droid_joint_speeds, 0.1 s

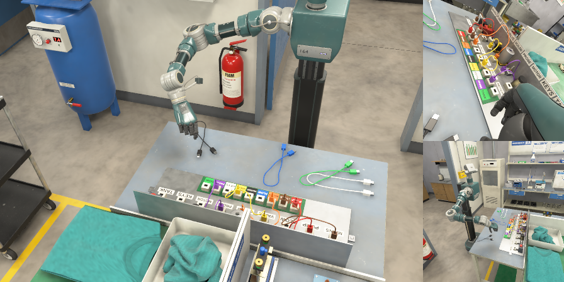R joints 17 73 -19 92 100 -61 -42, 492 -379 951, -2 4 -100, 73 68 1, 21, tips 15 21 125, 15 72 125, 6 43 74, -10 40 66, -21 39 59. Torso joints 749. Base. Camera 1566 137 2003, -68 -28 -68, -33 94 -5

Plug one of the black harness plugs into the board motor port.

[-0.25, -0.04, 0.06, -0.03, 0.23, -0.26, -1.43, 0.78, 0.000, 0.000, 0.000, 0.000, 0.000, 0.000, 0.000, 0.000, 0.000, 0.000, 0.000, 0.000, 0.000, 0.000, 0.000, 0.000, 0.000, 0.000, 0.00]
